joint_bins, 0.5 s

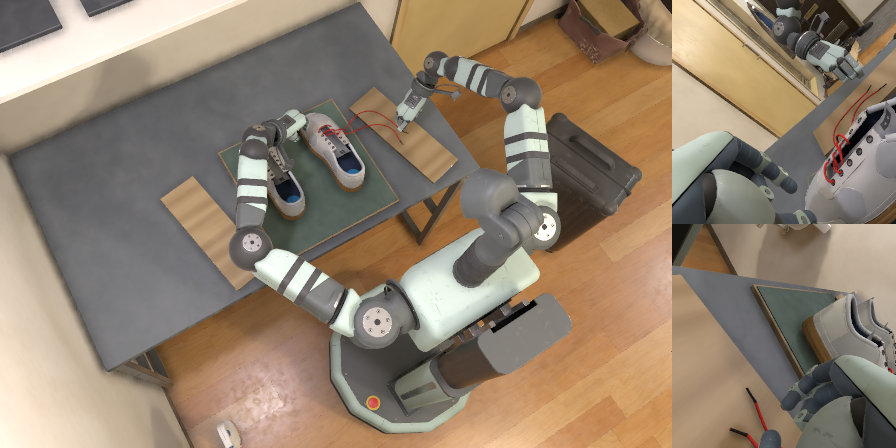R joints 114 28 18 69 -6 -65 -115, 530 -238 815, -1 -1 -100, -30 95 0, 12, tips 15 22 90, 14 56 91, 5 36 63, -8 34 56. L joints 99 34 80 73 35 -31 -102, 608 71 920, 7 -28 -96, -33 90 -29, 9, tips 12 -24 105, 13 -55 106, 5 -36 62, -8 -34 55. Torso joints 641. Base. Camera -35 455 2260, 26 -23 -94, -52 -85 6

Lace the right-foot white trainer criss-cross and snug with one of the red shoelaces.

109 125 129 115 122 129 123 29 128 130 128 128 126 128 127 128 128 128 128 127 128 128 128 128 128 128 128 29 128 128 128 128 128 128 128 128 128 128 128 128 128 128 128 128
